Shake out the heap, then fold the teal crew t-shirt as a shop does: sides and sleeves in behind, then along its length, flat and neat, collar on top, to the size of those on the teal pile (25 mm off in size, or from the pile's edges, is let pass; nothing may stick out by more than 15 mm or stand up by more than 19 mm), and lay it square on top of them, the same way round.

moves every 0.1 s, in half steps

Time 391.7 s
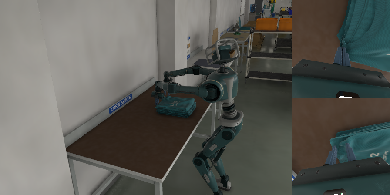C521 R543735852500600500591500459028e617670849 L515740804489599505591512459002e546673731

hold
hold
R499506502
R497514501500500500503
R497518501
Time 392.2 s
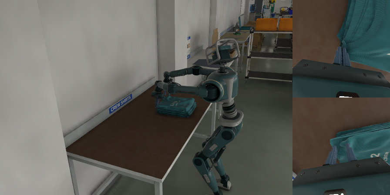C521 R543736852500600500591500459028e617671849 L515740804489599505591512459002e546673731

R499516502500500500503
R499516502
R499516502
R499516502
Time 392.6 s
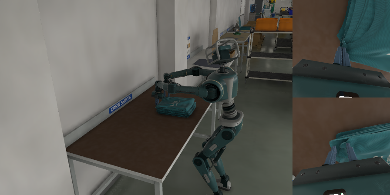C521 R543740852500600500591500459031e617673848 L515740804489599505591512459002e546673731

R499514502
R499510502
hold
hold
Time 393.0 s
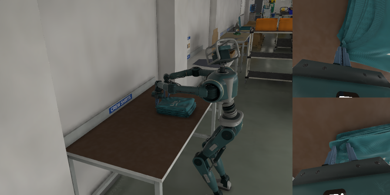C521 R542742852500600500591500460031e617674848 L515740804489599505591512459002e546673731

hold
R501504498500500500497
R501506496500500500496
R501508496
R501508496500500500496
